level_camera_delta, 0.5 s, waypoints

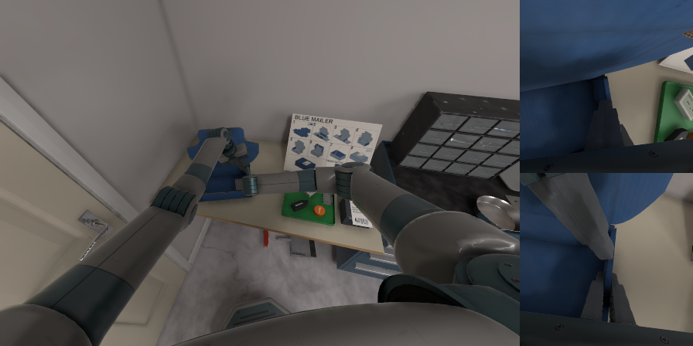R -48 760 583, -7 76 65, 99 0 11, 9. L -63 712 613, 38 92 12, 92 -39 8, 0. Base. Head -12 50. Camera 795, 0 76 64, 100 0 0

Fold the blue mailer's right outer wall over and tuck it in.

R499507500499500500495 L500497498500499502500 B500500500
